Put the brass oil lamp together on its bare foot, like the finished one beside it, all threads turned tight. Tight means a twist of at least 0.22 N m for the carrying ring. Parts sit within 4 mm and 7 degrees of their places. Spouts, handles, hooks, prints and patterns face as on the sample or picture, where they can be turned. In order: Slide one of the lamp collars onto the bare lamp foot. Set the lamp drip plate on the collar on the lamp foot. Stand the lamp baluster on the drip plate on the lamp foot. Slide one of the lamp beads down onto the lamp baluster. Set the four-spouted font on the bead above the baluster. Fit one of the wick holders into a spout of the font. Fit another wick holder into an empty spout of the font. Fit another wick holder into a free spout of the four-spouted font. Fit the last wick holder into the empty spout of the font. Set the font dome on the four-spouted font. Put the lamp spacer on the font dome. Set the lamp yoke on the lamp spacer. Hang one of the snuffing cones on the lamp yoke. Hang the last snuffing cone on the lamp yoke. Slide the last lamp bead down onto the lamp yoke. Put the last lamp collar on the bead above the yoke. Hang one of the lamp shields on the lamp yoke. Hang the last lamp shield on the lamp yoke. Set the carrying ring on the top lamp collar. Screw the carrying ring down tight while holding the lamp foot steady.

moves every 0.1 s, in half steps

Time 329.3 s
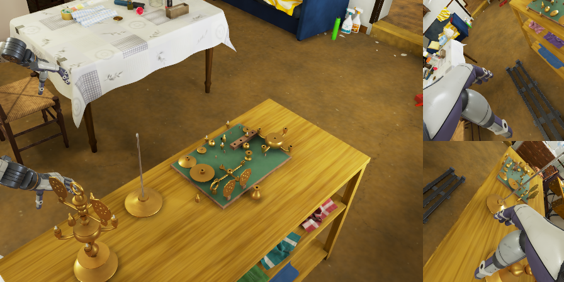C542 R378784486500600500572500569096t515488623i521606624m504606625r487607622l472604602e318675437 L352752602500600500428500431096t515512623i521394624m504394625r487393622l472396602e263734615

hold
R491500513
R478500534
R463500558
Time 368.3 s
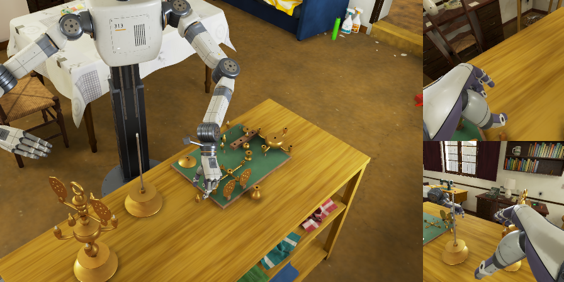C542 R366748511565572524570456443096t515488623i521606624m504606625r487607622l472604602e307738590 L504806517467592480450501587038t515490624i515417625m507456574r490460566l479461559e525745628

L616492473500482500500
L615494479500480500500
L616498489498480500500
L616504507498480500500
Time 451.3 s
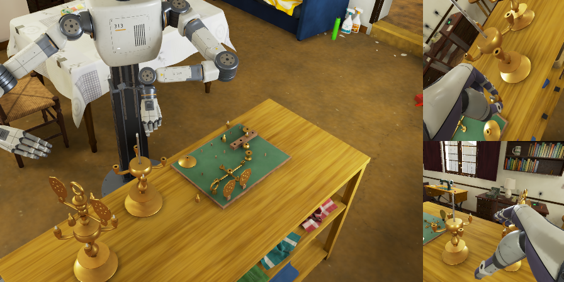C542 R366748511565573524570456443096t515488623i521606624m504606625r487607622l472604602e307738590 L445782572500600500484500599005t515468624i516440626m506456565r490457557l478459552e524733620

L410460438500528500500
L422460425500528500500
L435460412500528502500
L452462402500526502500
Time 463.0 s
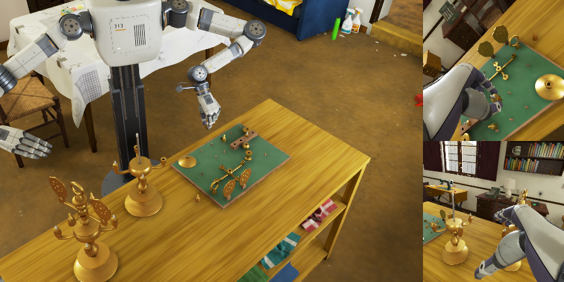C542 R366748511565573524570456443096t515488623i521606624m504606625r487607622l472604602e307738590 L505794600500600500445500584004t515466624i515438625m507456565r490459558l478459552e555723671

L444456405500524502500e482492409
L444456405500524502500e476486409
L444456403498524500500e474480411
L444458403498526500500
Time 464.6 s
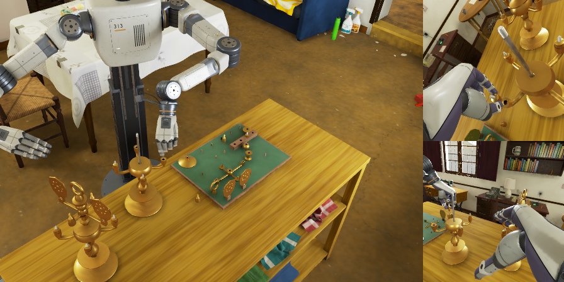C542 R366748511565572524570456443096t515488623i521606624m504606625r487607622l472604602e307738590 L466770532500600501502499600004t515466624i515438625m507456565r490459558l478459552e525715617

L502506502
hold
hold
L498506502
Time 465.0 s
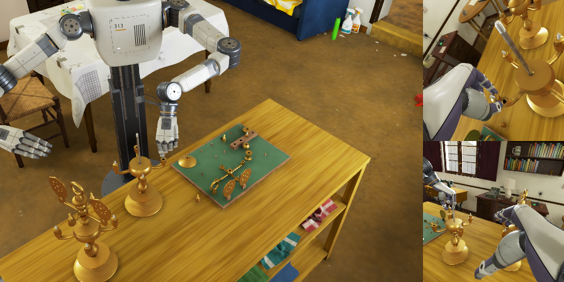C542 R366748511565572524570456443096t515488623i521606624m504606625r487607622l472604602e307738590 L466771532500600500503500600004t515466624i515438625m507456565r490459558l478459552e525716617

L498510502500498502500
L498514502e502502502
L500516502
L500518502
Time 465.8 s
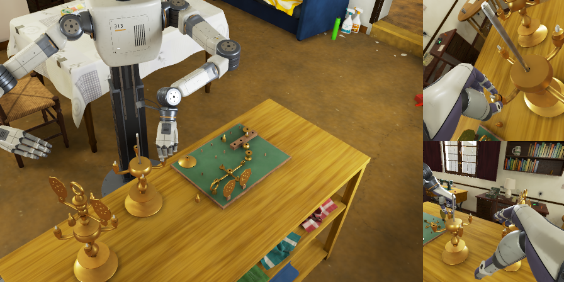C542 R366748511565572524570456443096t515488623i521606624m504606625r487607622l472604602e307738590 L466777533499600500502500600004t515466624i515438625m507456565r490459558l478459552e525718617

L500504500
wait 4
L500502500
hold
hold
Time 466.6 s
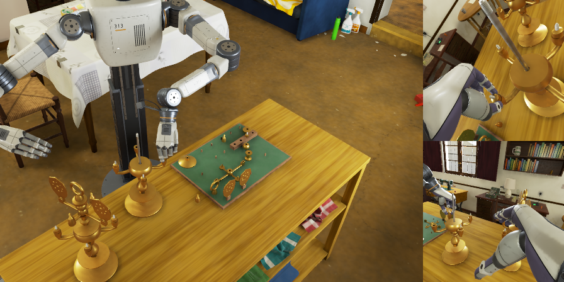C542 R366748511565572524570456443096t515488623i521606624m504606625r487607622l472604602e307738590 L466778533499600500502500600005t515467624i515438625m507456565r490459558l478459552e525719617

Lt501497499i501504499
L498500500t500500501i500501500
Lt500502500i500498500
Lt500504500i500495500
L500500500t500507499i500493500m500500502r500500502l500500502
Li499496500m500499504l500500503
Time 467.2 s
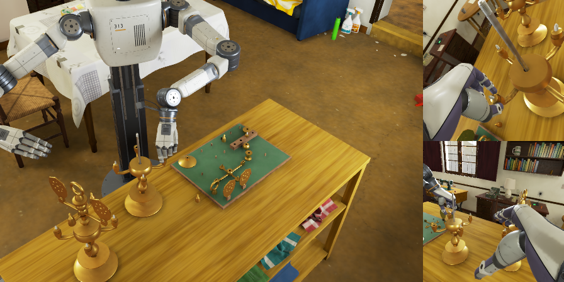C542 R366748511565572524570456443096t515488623i521606624m504606625r487607622l472604602e307738590 L466778533499600500502500600011t515471624i516433625m507456565r490459558l478459553e525719617

Lm499500506r500502503l500500503
Lt500501500m499500502r500502504l501502503
Lm500500502l501502503
Lm500500502l501501503
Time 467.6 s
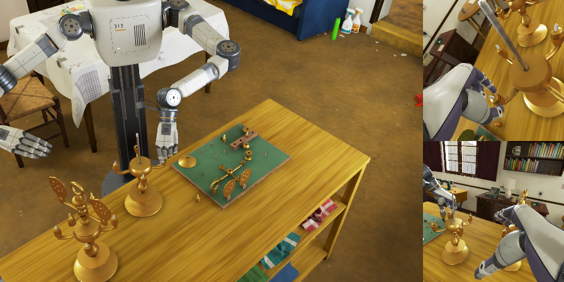C542 R366748511565572524570456443096t515488623i521606624m504606625r487607622l472604602e307738590 L466778533499600500502500600016t515475624i515432625m506456570r490461563l479461558e525719617

L502498500r500500502l500500502
Lm500500502
Lm500500502r500499501l500500501
Lm500500502r500499501
Lm500500502r500499501
L500488500
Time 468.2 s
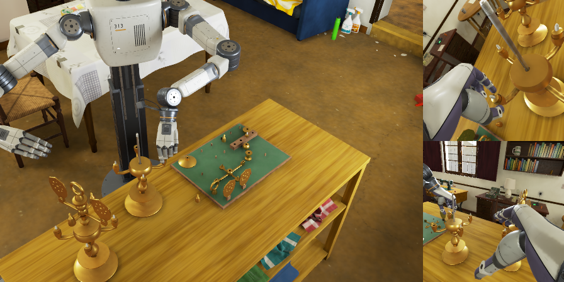C542 R366748511565572524570456443096t515488623i521606624m504606625r487607622l472604602e307738590 L466778533499600500502500600016t515475624i515432625m506456573r490460565l479461560e525719617

L500464500
L509444509500498500500
L527442527500494500500e528464519
L549464550500486500500
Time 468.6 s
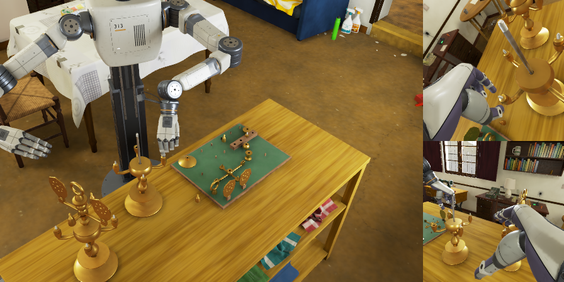C542 R366748511565572524570456443096t515488623i521606624m504606625r487607622l472604602e307738590 L468769535499600500500500600016t515475624i515432625m507456574r490460566l479461560e528714619

L565500568500480500500
L576532579500478500500
L580542581500478500500e558518573
L580542581502478500500e556512577
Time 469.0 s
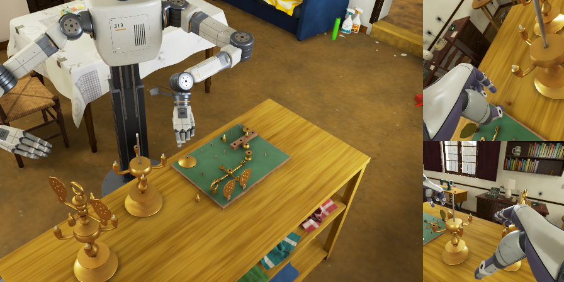C542 R366748511565572524570456443096t515488623i521606624m504606625r487607622l472604602e307738590 L482772549499600499486501599016t515475624i515432625m507456574r490460566l479461560e540715632

L580540581502476500500e552512580
L578542581502476500500e545514581
L578540581500478498500
L578542581502478498500
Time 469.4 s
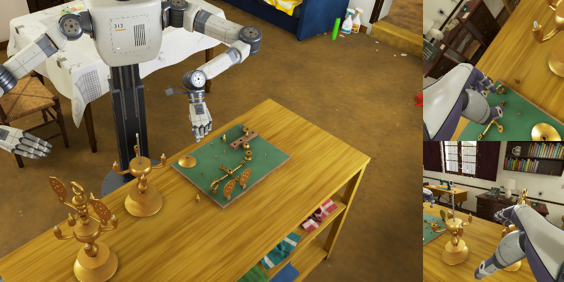C542 R366748511565572524570456443096t515488623i521606624m504606625r487607622l472604602e307738590 L498780566499600499470501595016t515475624i515432625m507456574r490460566l479461560e549718648

L580542579502478500500
L578542579500476500500
L578540579500476500500e522500591
L578540581500476500500e518492591
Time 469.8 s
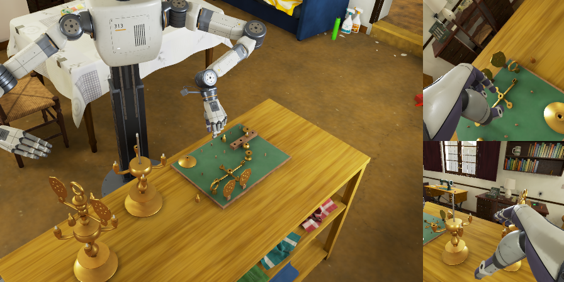C542 R366748511565572524570456443096t515488623i521606624m504606625r487607622l472604602e307738590 L513788582500600499455501589016t515475624i515432625m507456574r490460566l479461560e555720667

L578540581502478500500
L578542581502478500500
L580540581502478500500
L580540579500476498500
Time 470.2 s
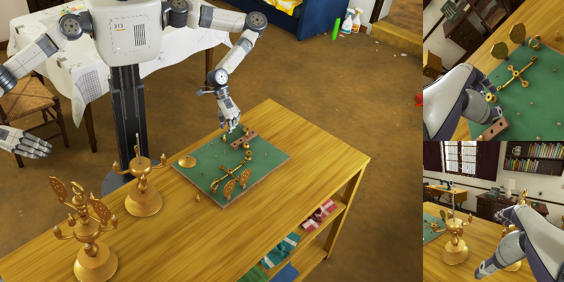C542 R366748511565572524570456443096t515488623i521606624m504606625r487607622l472604602e307738590 L529796598499600500442500581016t515475624i515432625m507456574r490460566l479461560e557718685

L578540581500476498500
L578542581500478500500
L578540579500478500500
L576546577500478500500
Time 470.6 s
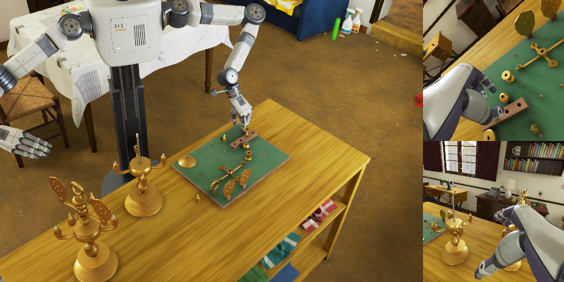C542 R366748511565572524570456443096t515488623i521606624m504606625r487607622l472604602e307738590 L545804615500600500430500571016t515475624i515432625m507456574r490460566l479461560e555715700

L567552568500480500500
L551556552502484500500
L529552529
L511538509
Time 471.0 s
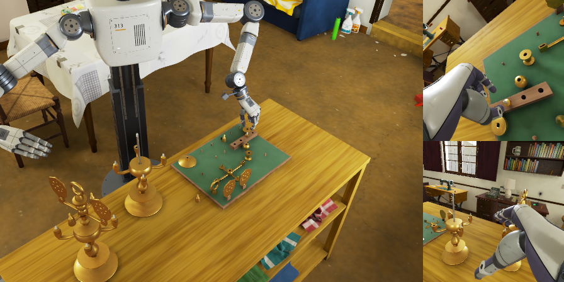C542 R366748511565572524570456443096t515488623i521606624m504606625r487607622l472604602e307738590 L555815625499600500422499563016t515475624i515432625m507456574r490460566l479461560e554715704

L502520502
hold
hold
hold
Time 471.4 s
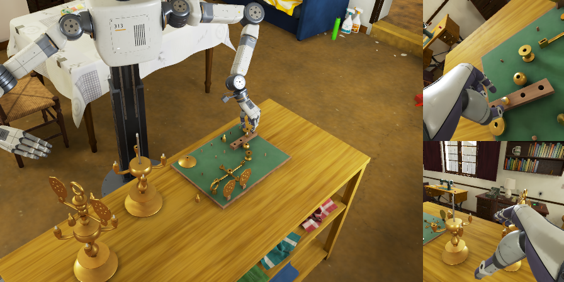C542 R366748511565572524570456443096t515488623i521606624m504606625r487607622l472604602e307738590 L555817626500600500422499563016t515475624i515432625m507456574r490460566l479461560e554716703

L500508498t500496500i500505500
L502516496
L502522496t500498500i500502500
L500524498t501494499i501506499m500500498r500500498l500500498
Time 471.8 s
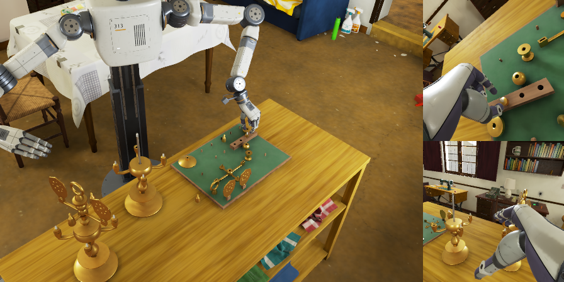C542 R366748511565572524570456443096t515488623i521606624m504606625r487607622l472604602e307738590 L556820625499600500422499563010t515471624i515436625m507456574r490460566l479461560e555717702

L500524500t500499500i500502500m499500500r499500500l501500500
L500524500t500496499i501506499m500500499r500500499l500500499e502510484
L500516500t500501501i500498501m500500501r500500501l500500501e502506486
Lr500500501e501502492
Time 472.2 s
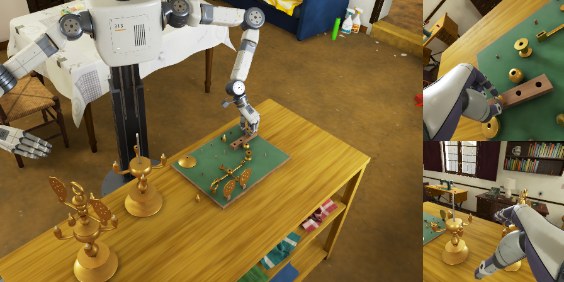C542 R366748511565572524570456443096t515488623i521606624m504606625r487607622l472604602e307738590 L556824625500600500422499563005t515468624i516440625m506456573r490460565l479461559e555719699

hold
Lt500501500
hold
Lt500494500i501507500
Lt500494500
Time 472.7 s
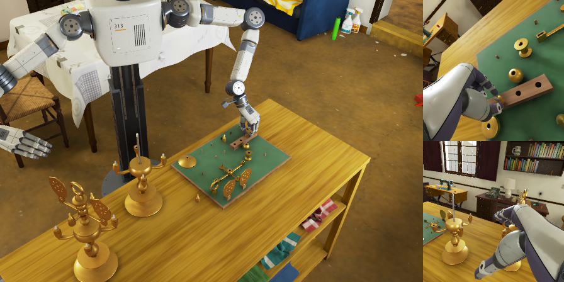C542 R366748511565572524570456443096t515488623i521606624m504606625r487607622l472604602e307738590 L556824625500600500422499563004t515467625i516440626m506456574r490460566l478461560e555719699

Lt500495500i501507500
Lt500499499i500504499
Lt500495498i500507497m500500499r500500499l500500499
Lt501492498i501508497m500500497r500500497l501500497
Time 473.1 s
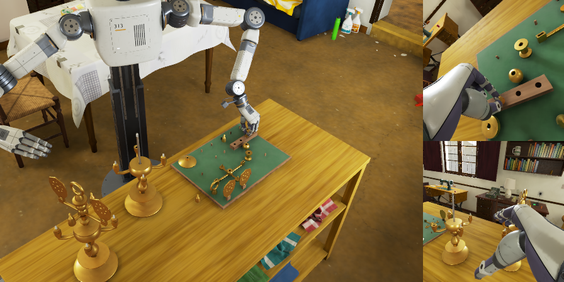C542 R366748511565572524570456443096t515488623i521606624m504606625r487607622l472604602e307738590 L556824625500600500422500563000t515465624i516446625m506456573r490460565l478461559e555719699

L500492500i501505498
L500476500t501493498m500500497r500500497l501499497
L498452498i501505499m500500497r500500497
L494430495t500494498i501506498m500500497l500500498
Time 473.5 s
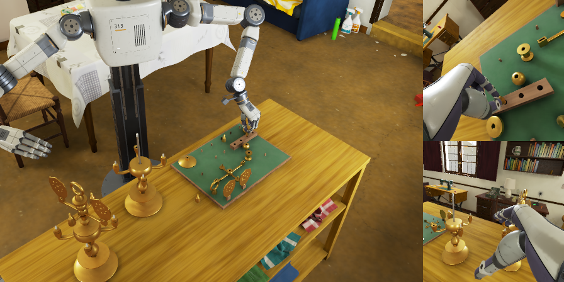C542 R366748511565572524570456443096t515488623i521606624m504606625r487607622l472604602e307738590 L555818625500600500422500563000t515463624i517445625m506456569r490460561l479460555e555717701

L474422483500506500500m500500497r500500497l500500498
L448430464500514500500
L423444449500520500500m500500497r500499498l500499498
L412454440500522500500
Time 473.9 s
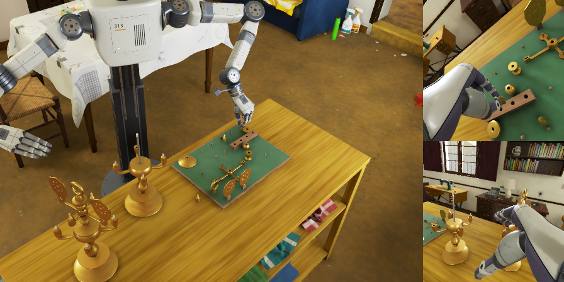C542 R366748511565572524570456443096t515488623i521606624m504606625r487607622l472604602e307738590 L544805618500600500429500570000t515463624i517445625m506456566r490460559l478459553e555714703

L412462440500524500500
L410464440500524500500r500499499e509514439
L410464442500524500500e507512432
L410462442500522500500e506512426
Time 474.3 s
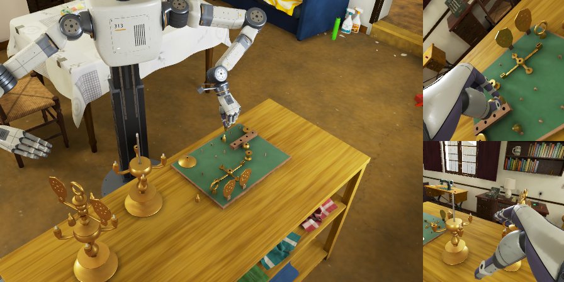C542 R366748511565573524570456443096t515488623i521606624m504606625r487607622l472604602e307738590 L526797606500600500441500581000t515463624i517445625m506456565r490459558l478459553e556718691

L410462442500522502500e502514426
L412462442500524500500e497514419
L410460440500524500500e494510413
L410462442500524500500e488504406
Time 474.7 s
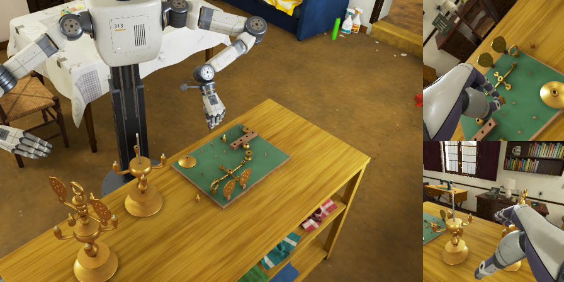C542 R366748511565573524570456443096t515488623i521606624m504606625r487607622l472604602e307738590 L509790594500600500455500589000t515463624i517445625m506456565r490459558l478459553e556720675

L410462440500522502500
L412462440500522502500
L410462440500524500500
L410462442498524500500e466494406
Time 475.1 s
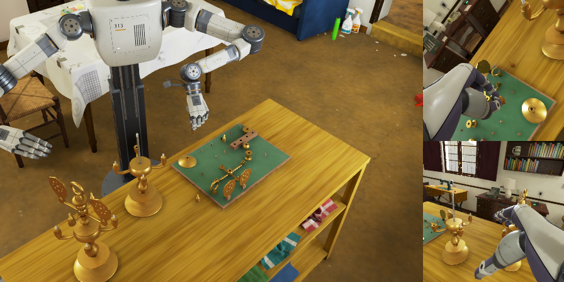C542 R366748511565573524570456443096t515488623i521606624m504606625r487607622l472604602e307738590 L491782582500600500470500595000t515463624i517445625m506456565r490459558l478459553e552721656

L410464442500524500500
L412462442500522500500
L410460442500522502500
L410462442498522502500e449480418
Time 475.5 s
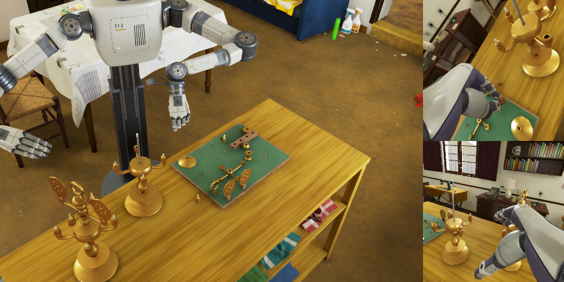C542 R366748511565573524570456443096t515488623i521606624m504606625r487607622l472604602e307738590 L475775572500600500483500599000t515463624i517445625m506456565r490459558l478459553e543719638

L412462442498524500500e444478421
L412462440500524500500e440478425
L410460440500524500500
L410462442500522500500
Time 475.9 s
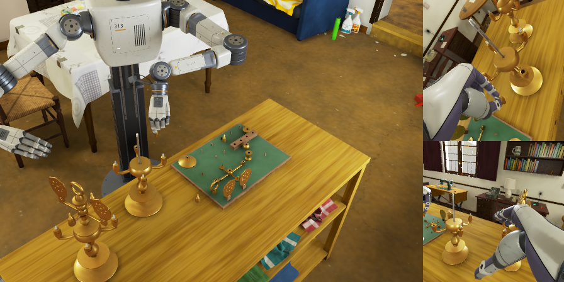C542 R366748511565573524570456443096t515488623i521606624m504606625r487607622l472604602e307738590 L455767558500600500502500600000t515463624i517445625m506456565r490459558l478459553e532715623

L414468444498522502500
L419482447498522502500
L436502459498516500500e446500462
L464522476500510500500e466508478
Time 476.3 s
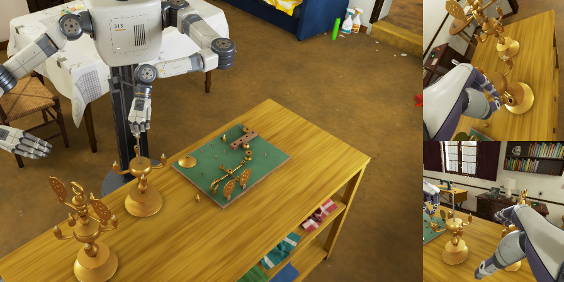C542 R366748511565573524570456443096t515488623i521606624m504606625r487607622l472604602e307738590 L440765549500600500514500599000t515463624i517445625m506456565r490459558l478459553e519714612

L487528491e487510492
L500518500
Lt502494498m500499499r500499500
hold
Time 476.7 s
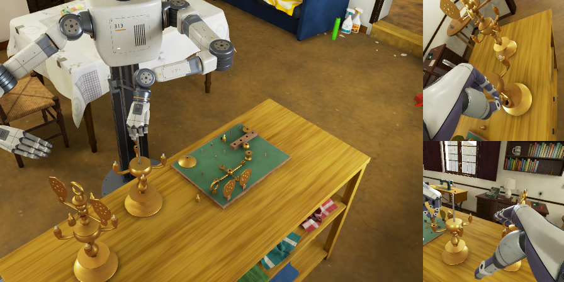C542 R366748511565573524570456443096t515488623i521606624m504606625r487607622l472604602e307738590 L440768548500600500515500599000t516463624i517445625m506455565r490458558l478459553e518715611

L500500500
L500502500498500500500
L500506498494500499500
L502510500492500499500
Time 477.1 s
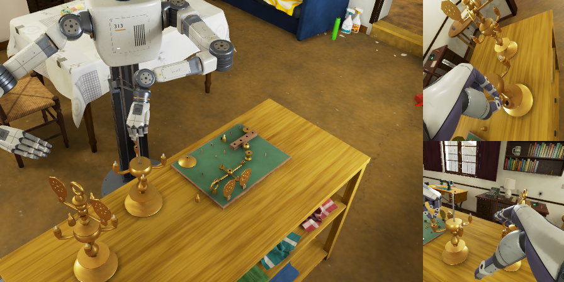C542 R366748511565572524570456443096t515488623i521606624m504606625r487607622l472604602e307738590 L440768548500600498515502599000t516463624i517446625m506455564r490458558l478459553e518715612

L500514500492500501500
L500516502
L500518500498500500500
L500520500
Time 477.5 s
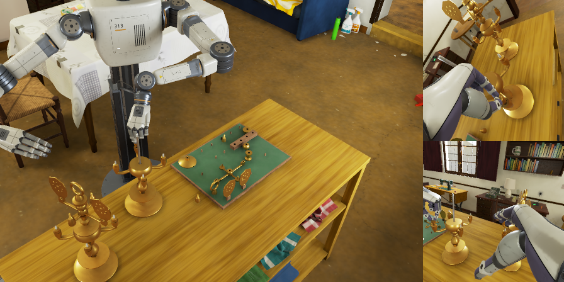C542 R366748511565572524570456443096t515488623i521606624m504606625r487607622l472604602e307738590 L440772548500600495515505599000t516463624i517446625m506455564r490458558l478459553e518718612

L500520500
L500518500
L500510500
hold
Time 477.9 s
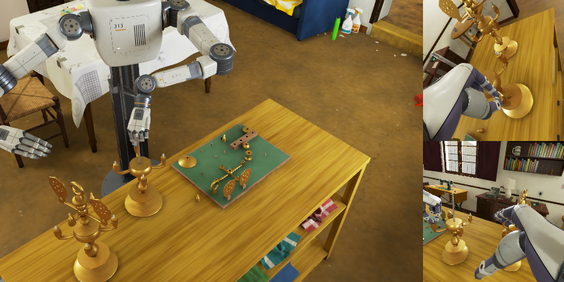C542 R366748511565572524570456443096t515488623i521606624m504606625r487607622l472604602e307738590 L440775548500600495515505599000t516463624i517446625m506455564r490458558l478459553e518720612

hold
Lt500496499i501504499
Lt500499500i500501500
L500498500t500501500i500499500
Lt500503500i499497500
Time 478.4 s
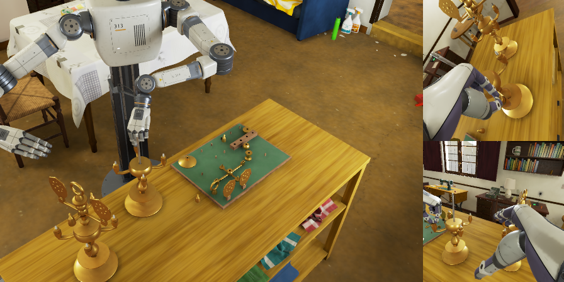C542 R366748511565572524570456443096t515488623i521606624m504606625r487607622l472604602e307738590 L440775548500600495515505599000t516464624i517445626m506455564r490458558l478459553e518720612

Lt500504500i499496500
hold
Li500496500m500500502r500502503l500501502
L500488500t499510500i499488500m500503505r500503504l501502503
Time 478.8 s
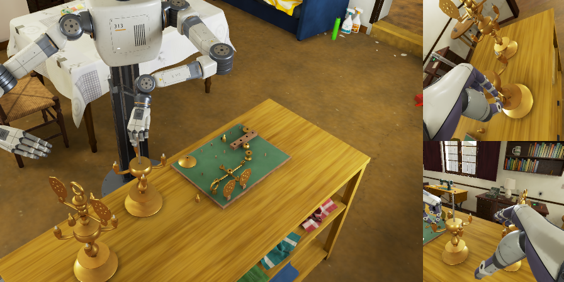C542 R366748511565572524570456443096t515488623i521606624m504606625r487607622l472604602e307738590 L440774548500600495515505599005t516467624i516441625m507455565r490458558l478459553e518720612

L502466502i499488500m500501504r500501506l501503503
L517464514500494504500l501502503
L543488533499484510500t500503500m500500502r500499503l500500502e549496534
L569526550498476514500t500502500m500500502r500500502
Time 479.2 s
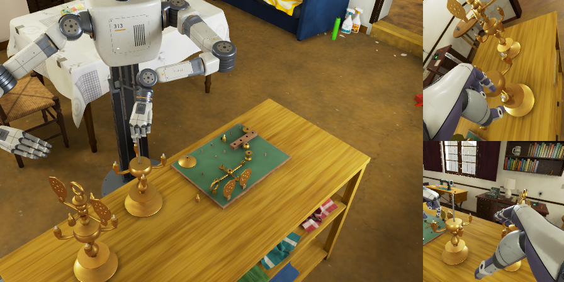C542 R365748511565572524570456443096t515488623i521606624m504606625r487607622l472604602e307738590 L443769551497600494511506599019t515477624i515429625m507456569r490460564l479462557e522718615

L580554557500474516500m500500502l500500501
L582570557500474516500m500500502l500500502
L580574555500474518500m500500502
L578576557500474518500m500500502l500499501e558546591
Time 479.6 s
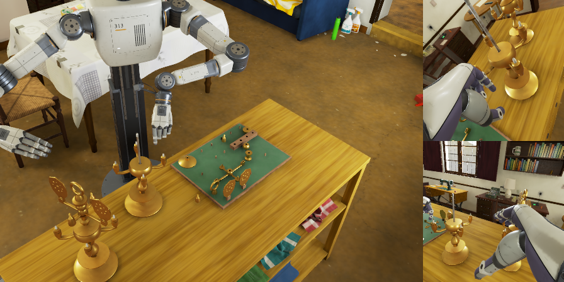C542 R366748511565572524570456443096t515488623i521606624m504606625r487607622l472604602e307738590 L459782562487599492492507599020t515478624i515428625m507457572r491460566l479462559e536728630

L578574557500474516500m500500502e552540594
L580574557500472516500e546536598
L580574557500472516500e539532599
L578574557500474516500e533526598
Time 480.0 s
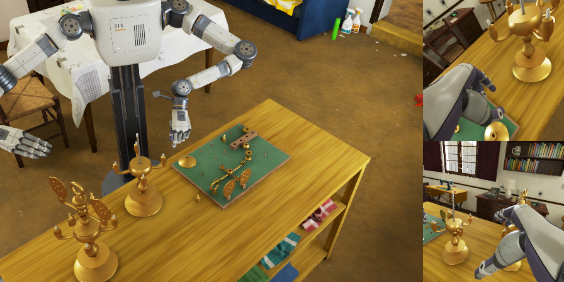C542 R366748511565572524570456443096t515488623i521606624m504606625r487607622l472604602e307738590 L474796573477597489472505596020t515478624i515428625m507457573r491460566l479461559e545735650

L578574557500474516500e527522600
L572576554498474516500e520520593
L563580547498476516500e510520576
L543576533499482512500
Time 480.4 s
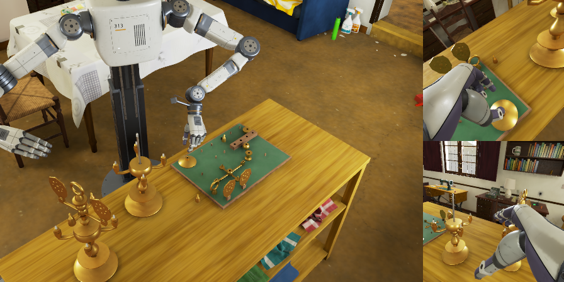C542 R366748511565572524570456443096t515488623i521606624m504606625r487607622l472604602e307738590 L488811584469594483456501590020t515478624i515428625m507457574r491460566l479461559e549739668

L519564514
L500540500500496502500
L494518495
L496504498
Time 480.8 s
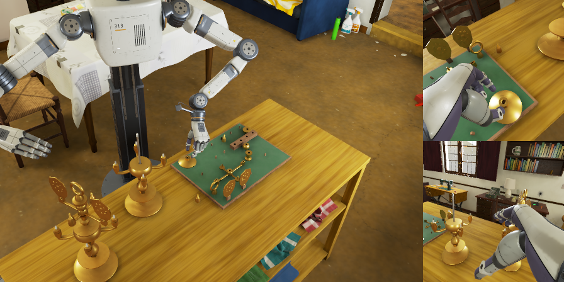C542 R366748511565572524570456443096t515488623i521606624m504606625r487607622l472604602e307738590 L490821585467593481452500588020t515478624i515428625m507457574r491460566l479461559e548744671

hold
hold
L494516499
L488530499
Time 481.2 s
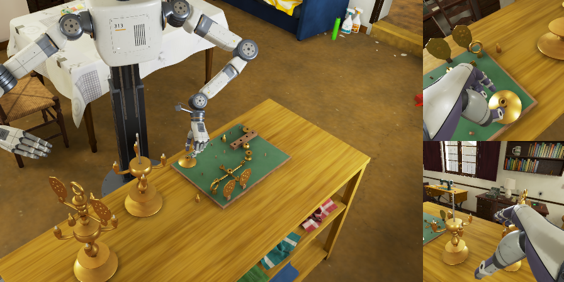C542 R366748511565572524570456443096t515488623i521606624m504606625r487607622l472604602e307738590 L490821585467593481452500588020t515478624i515428625m507457574r491460566l479461559e548744670

L486536496
L491528495
L494518497
hold
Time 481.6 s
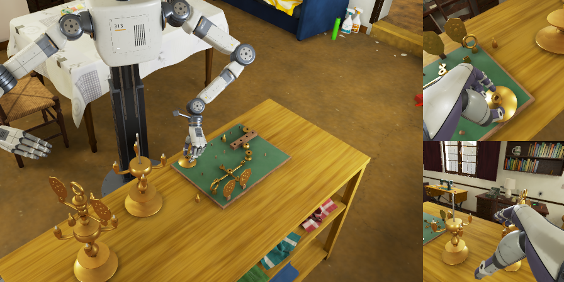C542 R366748511565572524570456443096t515488623i521606624m504606625r487607622l472604602e307738590 L487827585467593482452500588020t515478624i515428625m507457574r491460566l479461559e545749669

hold
hold
Lt500496500i500505500
hold
Lt500496500i500506500
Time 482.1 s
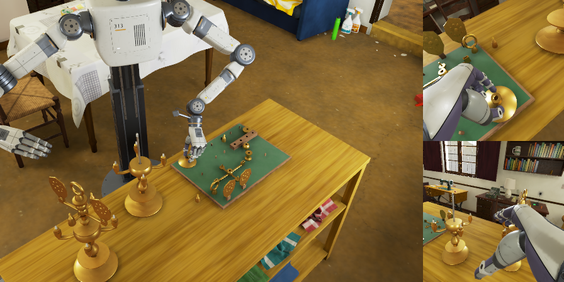C542 R366748511565572524570456443096t515488623i521606624m504606625r487607622l472604602e307738590 L487827585467593482452500588016t515475624i515432626m507457574r491460566l479461559e545749669

Lt500497500i500506500
Lt500497500i500506500
Lt500497500i501506500
Lt500496500i500501499
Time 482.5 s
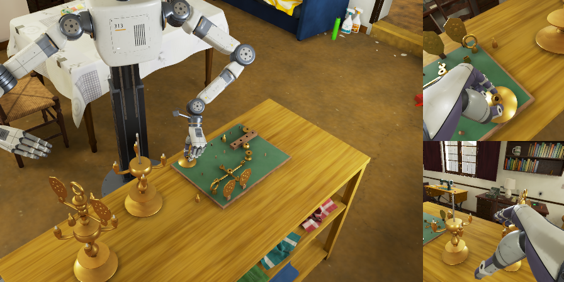C542 R366748511565572524570456443096t515488623i521606624m504606625r487607622l472604602e307738590 L487827585467593482452500588010t515472624i515437626m507457574r491460566l479461559e545749669

Lt500499500i500501499
Lt500495499i501508498
Lt501490497i502514496m500500497r499500497l500500498
Lt501485495i503518494l501500497
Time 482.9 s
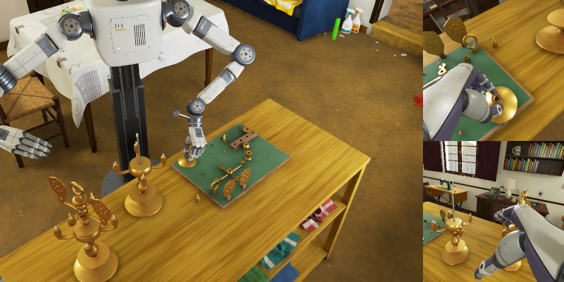C542 R366748511565572524570456443096t515488623i521606624m504606625r487607622l472604602e307738590 L487827585467593482452500588008t515470624i515439625m507457573r490460565l479461559e545749669

Lm500500497r500500497
L498490502m500500497r500500497l501499497
L498472502t502486496m500500497e509482495
L498446498m500500497r500500497l500500498
